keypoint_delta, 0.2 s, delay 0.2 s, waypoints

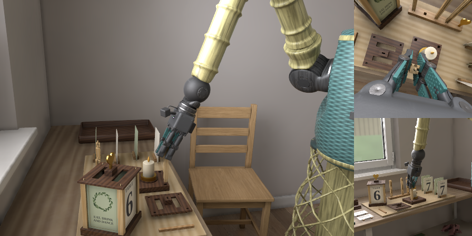R -29 372 932, -42 90 -11, -24 0 97, 13. Base. Camera 1275, 1 26 96, 100 -3 0

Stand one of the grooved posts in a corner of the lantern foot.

R500506501499499504501499494 B500500500
